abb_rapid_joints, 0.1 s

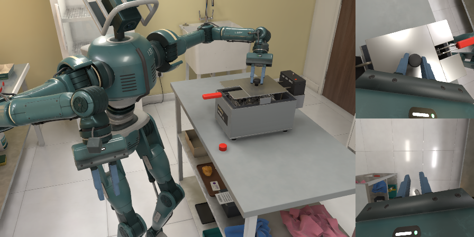R joints 114 71 -98 96 -96 92 46, 491 -442 289, 29 -16 -94, -39 -92 4, 24. L joints 93 97 -87 98 -58 81 -65, 382 444 227, 25 -52 -82, -91 -42 -1, 31. Torso joints 438. Base. Camera 970 -725 779, -58 64 -50, 75 66 -3
T_ROB_R: MoveAbsJ [114.2,71.1,-98.1,95.9,-96.3,92.1,45.6], vmax, fine, tool0;
T_ROB_R: g_MoveTo 24.4;
T_ROB_L: MoveAbsJ [93.2,97.0,-86.7,98.3,-57.9,80.5,-64.9], vmax, fine, tool0;
T_ROB_L: g_MoveTo 31.0;
Set_torso [438.4];
Set_base [0.0,0.0,0.0];

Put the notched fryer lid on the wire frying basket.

T_ROB_L: MoveAbsJ [93.1,97.1,-86.7,98.6,-57.9,80.3,-64.7], vmax, fine, tool0;
T_ROB_L: g_MoveTo 1.4;
Set_base [-0.2,0.1,0.0];
